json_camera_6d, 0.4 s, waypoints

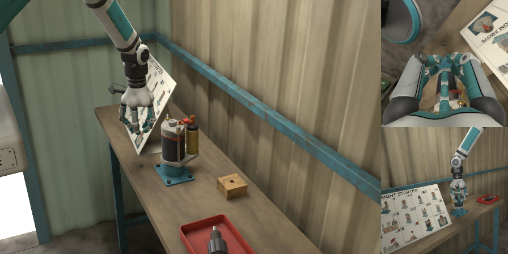R -169 2 1326, 0 89 45, 98 -9 18, 28, tips 0 -22 147, 21 -7 146, 13 18 147, -12 18 147, -21 -7 147. Camera 757, 0 -89 -45
{"arm": {"position": [-0.169, 0.002, 1.326], "rotation": [-0.196, -0.438, 0.877, 0.981, -0.085, 0.177], "gripper": 0.028, "thumb": [0.000, -0.022, 0.147], "index": [0.021, -0.007, 0.146], "middle": [0.013, 0.018, 0.147], "ring": [-0.012, 0.018, 0.147], "little": [-0.021, -0.007, 0.147]}}

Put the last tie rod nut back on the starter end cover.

{"arm": {"position": [-0.173, 0.065, 1.361], "rotation": [-0.766, -0.290, 0.574, 0.643, -0.349, 0.682], "gripper": 0.028, "thumb": [0.000, -0.022, 0.147], "index": [0.020, -0.007, 0.146], "middle": [0.013, 0.018, 0.146], "ring": [-0.012, 0.018, 0.147], "little": [-0.021, -0.007, 0.147]}}
